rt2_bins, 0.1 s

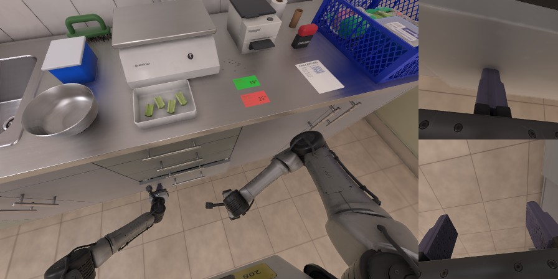R 214 -116 514, 0 0 -100, 100 0 0, 94. L 414 242 359, 82 0 -57, 0 -100 0, 0. Base. Head -15 64. Camera 220 -16 1265, 42 -11 -90, -26 -97 0

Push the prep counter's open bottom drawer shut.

0 128 128 128 128 128 128 0 130 128 128 128 128 128 254 128 128 128 128 128
